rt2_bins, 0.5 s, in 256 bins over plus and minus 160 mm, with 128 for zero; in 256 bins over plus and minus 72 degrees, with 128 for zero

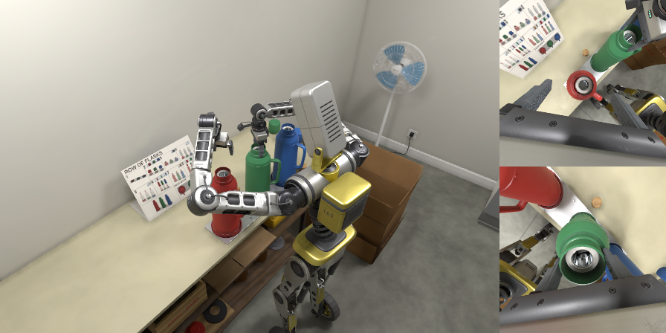R 437 -14 1139, 0 0 -100, 91 -41 0, 71. L 405 245 1279, 27 -32 -91, -77 -64 0, 110. Base. Camera -510 849 2106, 58 -50 -64, -65 -76 0

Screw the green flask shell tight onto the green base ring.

0 128 127 127 128 128 30 112 128 128 128 128 128 128 0 128 128 128
